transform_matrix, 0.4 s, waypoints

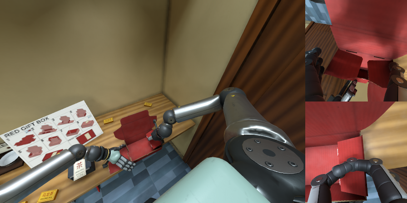R 462 -269 857, 41 -2 -91, -10 -99 -3, 32, tips 0 -22 142, 23 -22 97, 0 28 146, -23 29 146. L 459 -56 815, -12 -66 -74, 99 -4 -13, 126, tips 0 84 140, 23 -81 142, 0 -81 142, -23 -81 142. Base. Camera 126 -45 1548, 64 -39 -66, -52 -86 0
right matrix: 0.904 -0.099 0.415 0.462 -0.102 -0.995 -0.016 -0.269 0.414 -0.028 -0.910 0.857; gripper: 0.032; thumb: 0.000 -0.022 0.142; index: 0.023 -0.022 0.097; middle: 0.000 0.028 0.146; ring: -0.023 0.029 0.146
left matrix: -0.059 0.991 -0.123 0.459 0.746 -0.038 -0.664 -0.056 -0.663 -0.131 -0.737 0.815; gripper: 0.126; thumb: 0.000 0.084 0.140; index: 0.023 -0.081 0.142; middle: 0.000 -0.081 0.142; ring: -0.023 -0.081 0.142
base: 0.000 0.000 0.000

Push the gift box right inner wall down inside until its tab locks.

right matrix: 0.904 -0.108 0.415 0.460 -0.118 -0.993 -0.001 -0.267 0.412 -0.048 -0.910 0.841; gripper: 0.029; index: 0.023 -0.021 0.098; middle: 0.000 0.023 0.147; ring: -0.023 0.020 0.144
left matrix: -0.049 0.989 -0.138 0.458 0.743 -0.056 -0.667 -0.058 -0.668 -0.136 -0.732 0.815; thumb: 0.000 0.083 0.141; index: 0.023 -0.081 0.143; middle: 0.000 -0.082 0.143
